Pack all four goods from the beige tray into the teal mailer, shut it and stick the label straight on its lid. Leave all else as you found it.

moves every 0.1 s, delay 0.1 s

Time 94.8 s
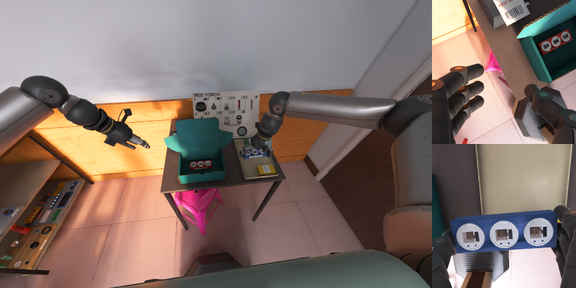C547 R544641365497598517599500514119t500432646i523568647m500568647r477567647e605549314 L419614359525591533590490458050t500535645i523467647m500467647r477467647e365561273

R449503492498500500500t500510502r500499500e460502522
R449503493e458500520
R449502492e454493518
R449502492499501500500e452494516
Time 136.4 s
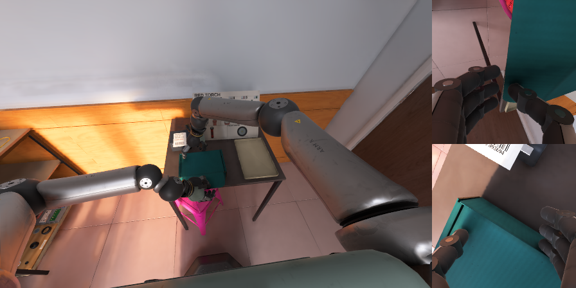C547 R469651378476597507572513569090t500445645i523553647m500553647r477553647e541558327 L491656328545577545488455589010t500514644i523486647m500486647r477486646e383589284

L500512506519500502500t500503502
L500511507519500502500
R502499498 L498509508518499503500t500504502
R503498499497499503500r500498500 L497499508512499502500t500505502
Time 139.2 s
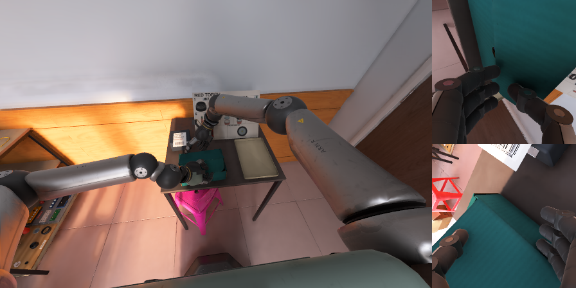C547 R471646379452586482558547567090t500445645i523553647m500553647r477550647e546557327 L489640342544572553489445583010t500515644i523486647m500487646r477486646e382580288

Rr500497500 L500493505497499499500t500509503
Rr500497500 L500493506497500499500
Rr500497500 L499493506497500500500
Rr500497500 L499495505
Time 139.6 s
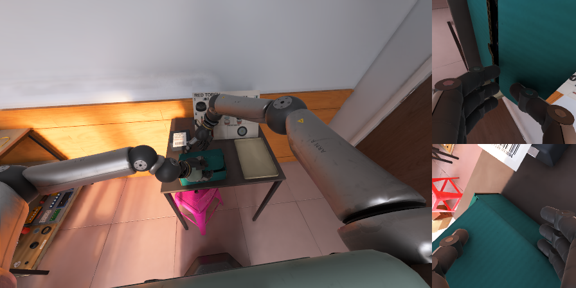C547 R471646379452586482558547567090t500445645i523553647m500553647r477552647e546557327 L489637343545574550489449585012t500517645i523486647m500487646r477486646e383577290

Rr500497500
Rr500497500
Lt500506501
Rr500498500 Lm500499500
R501500498500500499500 L500500501500499500500t500509501i500496500m500495500r500496500
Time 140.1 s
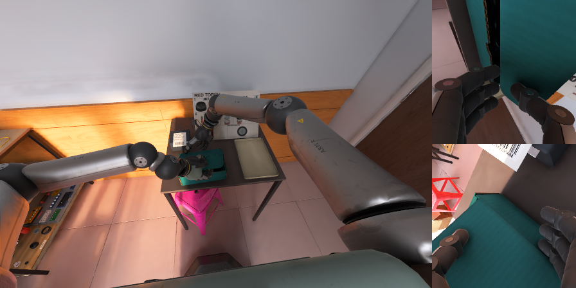C547 R471646379452586482558547567090t500445645i523553647m500553647r477552647e546557327 L489637344544574550489449586013t500517645i523486647m500487646r477486646e383577290

R501501498501499498500 L501502501500497500500t500513501i500493500m500492500r500493500
R501502497502499497500 L501504500t500513501
R501503497502499497500 L501506499501497500500t500512500
R501504497502500497500 L501507500t500510500
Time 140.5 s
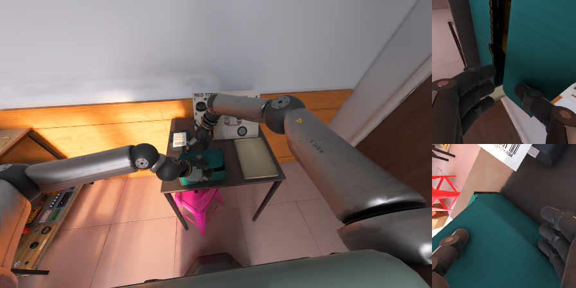C547 R471647379455588483558543569091t500444645i523553647m500553647r477552647e544556327 L489639343543574552486449585026t500523645i523480647m500479646r477480646e384578290

R501505497503501496500 L500509500502499501500
R501506497503501496500t500502500r500500501 L499509500
R501506497503501496500 L500509499502499501500t500507502
R501506497503501496500t500504500 L500509500503499500500t500506502
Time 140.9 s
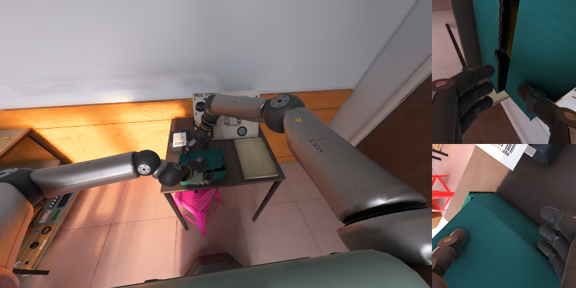C547 R471648380458590487560538570093t500442644i523553647m500553647r477552647e544555327 L489643343541573554486447583029t500526644i523479647m500479646r477479646e384581289

R501506496503501497500t500505501r500499500 L500509500503500500500t500505502
R501506496503501497500r500500499 L500510499503500500500t500504502
R502505497502501497500t500506501 L500509499504499500500t500504502
R502505497502501497500 L500509497504499501500t500503502
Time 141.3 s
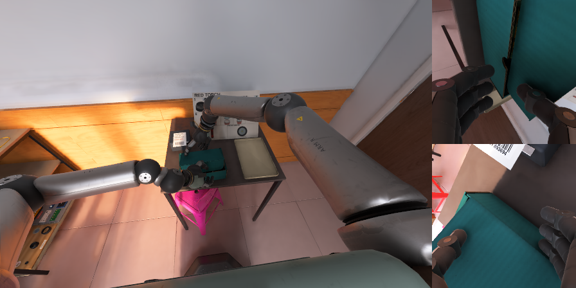C547 R471649379461591490562534571092t500443645i523553647m500553647r477553646e544555327 L489647342541571557486443581029t500525645i523479647m500479646r477479646e383585286

R502505497502501497500t500506501 L500508496504500501500
Rt500506501 L501506498503500500500t500503501
Rt500506501r500499501 L501502500t500503501
Rt500506501
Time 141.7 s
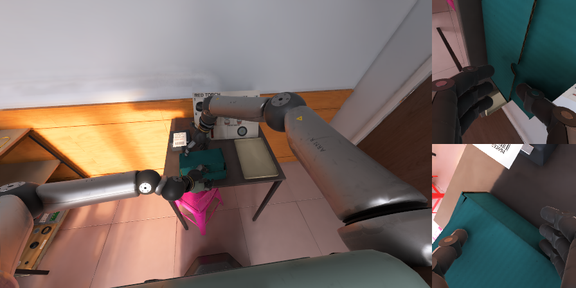C547 R472650379462592492563532571091t500444645i523553647m500553647r477553646e544554327 L489650340541569560487439578028t500524646i523479647m500479646r477479646e382588284

Rt500506501 Lt500503500
L500499501i500499500r500499500
R503492500 L499498494501499501500m500499500
R505477503t500507500 L497496484502498501500
R515470500502507498500t500501500 L484493481503498502500t500501500
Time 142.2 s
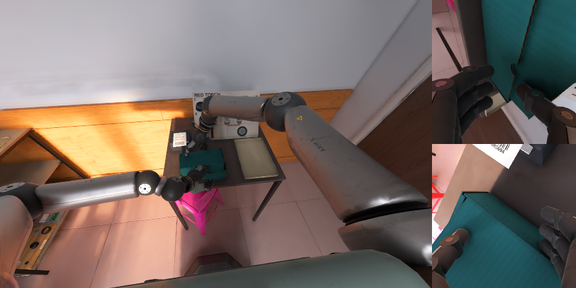C547 R472648379463593492563532571087t500448646i523553647m500553647r477553647e545551327 L489649338540569561486439578029t500525645i523479647m500478646r477479647e381588282

R530473491504515497500t500497500 L465491484503497503500t500498500
R541481483506522496500t500496500r500500499 L454490488502497504500e468479469
R545488479506524496500 L452490490502497504500e469476466
R546492478506525496500t500498499 L451489492502497504500
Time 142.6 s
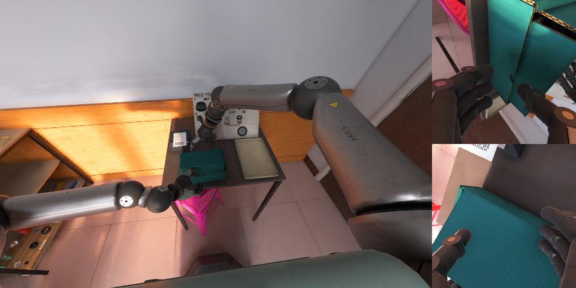C547 R485638376467594507580524554088t500447646i523553647m500553647r477552647e569544327 L473646333534568565486435575029t500525645i523478647m500478646r477478647e368581270

R545495477505525496500r500501500 L451490492501496504500
R541498476505524496500 L451490501503495505500
R536504475505521496500 L455491511504494507500
R527512477503515497500 L464493526505492510500
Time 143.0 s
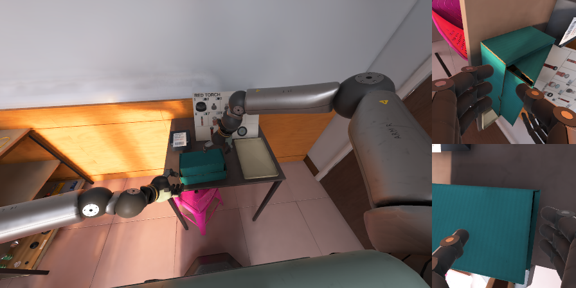C547 R504637367478594524596516524089t500446645i523553647m500553647r477553646e586542323 L451642332525568569486432572028t500524645i523478647m500478646r477478647e359573255

R517517480502509498500 L476495540506490511500
R509519485501505499500 L485497548506489511500e516507537
R504516491 L490497550507489511500e521507542
R503515493 L493498549507490511500
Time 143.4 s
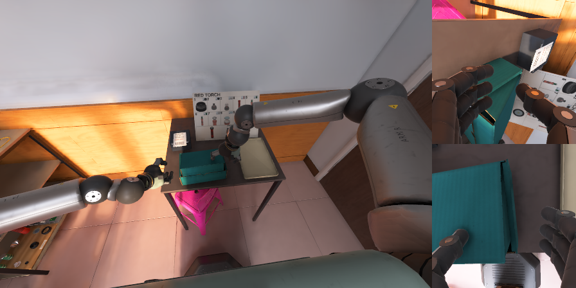C547 R510644359484594530598513512090t500445645i523553647m500553647r477553646e588546322 L441640350504564577487424564028t500524645i523478647m500478646r477478647e365575267

R502515494 L494500548506491510500
R501515495t500501501 L495505545504494508500
R501515496 L497511542502496504500
R502511498 L499515537501498502500
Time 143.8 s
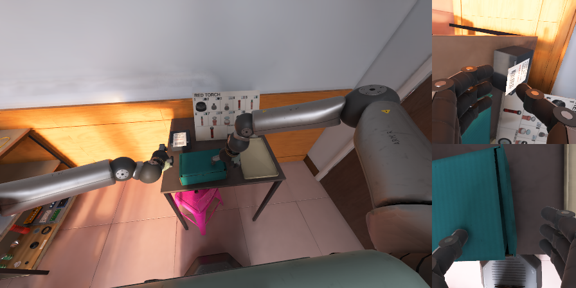C547 R511650357484594529598513511090t500445645i523553647m500553647r477553646e588550323 L438641371488557581491418557028t500524645i523478647m500478646r477478647e374579280

R504504499 L500514531
R508501500t500502500 L500509520
R513500501 L500503507
R515500501t500503500
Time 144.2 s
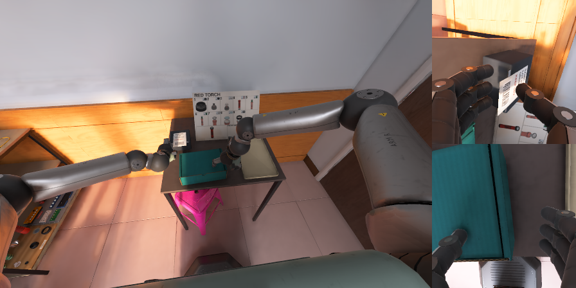C547 R513652357483594529598514512092t500443645i523553647m500553647r477553646e591550321 L437646382486557581491418556028t500524645i523478647m500478646r477478647e379580285

R515500501t500504500
R515500502
R515500503
R511500502
